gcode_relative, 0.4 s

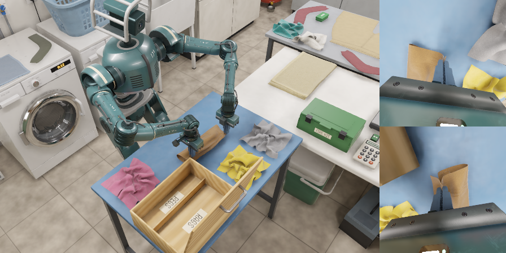R 443 -49 846, 0 0 -100, -100 2 0, 3. L 478 178 844, 0 -1 -100, 100 -1 0, 2. Base. Camera 1140 -798 2084, -48 51 -72, 75 66 -4

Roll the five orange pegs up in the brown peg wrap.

T1 G91 G1 X-18.2 Y0.6 Z26.4 A0.0 B0.0 C0.0 S5.4
T2 G91 G1 X-29.1 Y0.3 Z31.6 A0.0 B0.0 C0.0 S0.0
